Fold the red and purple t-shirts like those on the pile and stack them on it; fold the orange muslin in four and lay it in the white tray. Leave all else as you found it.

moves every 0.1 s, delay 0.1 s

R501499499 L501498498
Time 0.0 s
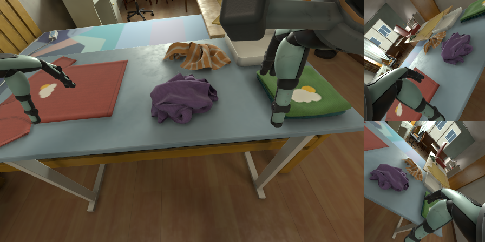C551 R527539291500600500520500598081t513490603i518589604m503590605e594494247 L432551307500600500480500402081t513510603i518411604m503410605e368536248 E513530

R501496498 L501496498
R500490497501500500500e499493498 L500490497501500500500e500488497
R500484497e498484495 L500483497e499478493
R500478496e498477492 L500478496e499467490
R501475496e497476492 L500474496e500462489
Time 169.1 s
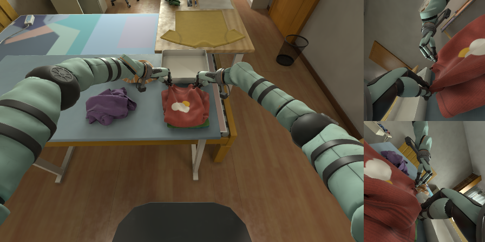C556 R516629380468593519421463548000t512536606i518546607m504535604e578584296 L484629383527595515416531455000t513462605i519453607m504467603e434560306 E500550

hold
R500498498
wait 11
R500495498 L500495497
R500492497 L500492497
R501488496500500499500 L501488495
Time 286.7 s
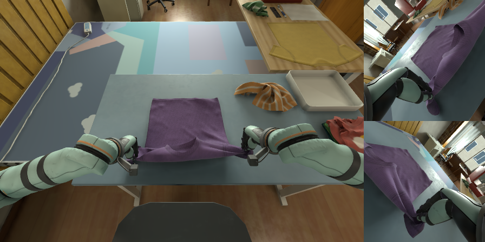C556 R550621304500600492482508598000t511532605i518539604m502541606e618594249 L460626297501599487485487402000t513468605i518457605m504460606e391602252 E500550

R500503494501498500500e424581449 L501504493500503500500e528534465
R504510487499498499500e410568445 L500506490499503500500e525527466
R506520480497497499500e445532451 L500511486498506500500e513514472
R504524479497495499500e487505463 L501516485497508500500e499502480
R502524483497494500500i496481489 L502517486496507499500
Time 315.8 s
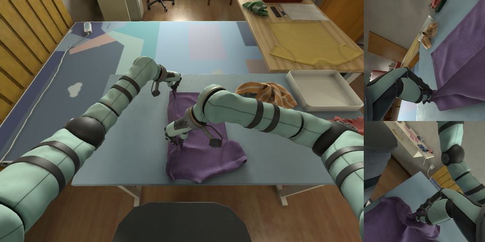C556 R498618306500600501400500499000t513530605i519541605m507544606e591586290 L492632381500597526410511458000t510467605i518462604m503458606e440588296 E500550

R525513499499496500500 L511504498
R524516499499496499500 L510506498501500500500
R522519499500496499500 L509507498
R519520499500496500500 L507507498501500500500
R516521498500497500500 L506507498
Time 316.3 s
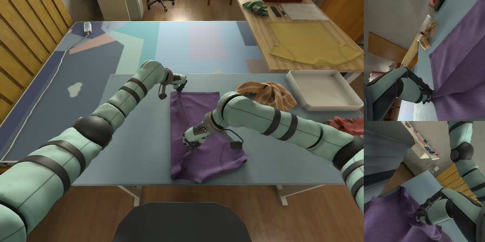C556 R511628306499600500400499491000t513530605i519541605m507544606e600589281 L497636381500596527410512458000t510467605i518462604m503458606e445588296 E500550

R515521499500497499500 L504507498
R512520499500497499500 L503507498
R509519499 L502507498
R506515499501499500500 L501505498
R503510499501499500500 L500502499
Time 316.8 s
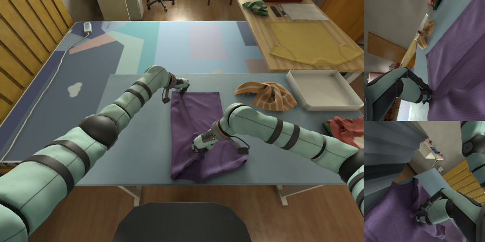C556 R517639306500600500401500487000t513530605i519541605m507544606e603592276 L499641381500596528410512459000t510467605i518462604m503458606e448587296 E500550

R501504499500499500500
L499498498
R499499499
hold
hold
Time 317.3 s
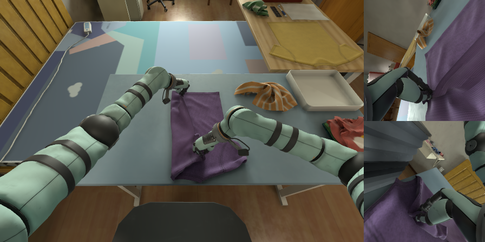C556 R517640306500600500401500486000t513530605i519541605m507544606e603593275 L499641381500596528410512459000t510467605i518462604m503458606e449587296 E500550

hold
R499498499
R498498499
R498499499
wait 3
R497493499 L499497498
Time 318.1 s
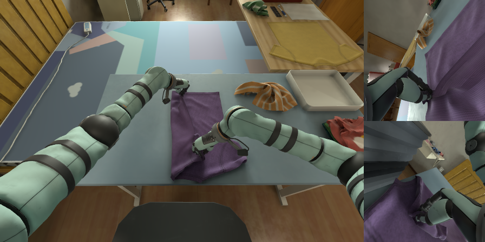C556 R517640306500600500401500486000t513530605i519541605m507544606e602593275 L499641381500596528410512459000t510467605i518462604m503458606e449587296 E500550

R494487499500501500500 L499495498
R490482499500502500500 L498492498
R486478499500503500500 L496490498
R482475499500503500500e489495513 L494489498
R478475499500503500500 L493489498
